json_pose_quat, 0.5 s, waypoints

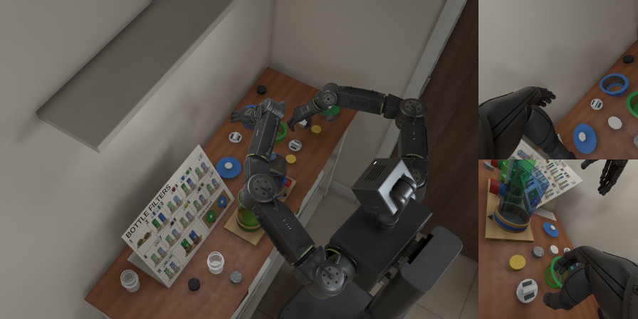R 556 -291 127, 1 0 -100, 62 78 0, 40, tips 13 13 104, 20 65 105, 5 66 105, -8 34 56, -18 33 50. L 635 -77 275, 0 0 -100, -99 -10 0, 81, tips 13 19 99, 18 -98 99, 3 -98 101, -11 -98 98, -23 -94 81. Base. Camera -57 693 1704, 37 -38 -85, -72 -70 0
{"right": {"position": [0.556, -0.291, 0.127], "rotation": [0.003, 0.330, 0.944, 0.001], "gripper": 0.040, "thumb": [0.013, 0.013, 0.104], "index": [0.020, 0.065, 0.105], "middle": [0.005, 0.066, 0.105], "ring": [-0.008, 0.034, 0.056], "little": [-0.018, 0.033, 0.050]}, "left": {"position": [0.635, -0.077, 0.275], "rotation": [0.002, -0.742, 0.670, 0.001], "gripper": 0.081, "thumb": [0.013, 0.019, 0.099], "index": [0.018, -0.098, 0.099], "middle": [0.003, -0.098, 0.101], "ring": [-0.011, -0.098, 0.098], "little": [-0.023, -0.094, 0.081]}, "base": [0.000, 0.000, 0.000]}

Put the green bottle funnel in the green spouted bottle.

{"right": {"rotation": [0.001, 0.330, 0.944, 0.001], "index": [0.020, 0.065, 0.106], "ring": [-0.008, 0.034, 0.055]}, "left": {"position": [0.636, -0.076, 0.275], "rotation": [0.001, -0.742, 0.670, 0.001], "ring": [-0.011, -0.097, 0.098], "little": [-0.023, -0.096, 0.080]}, "base": [0.077, -0.095, 0.170]}
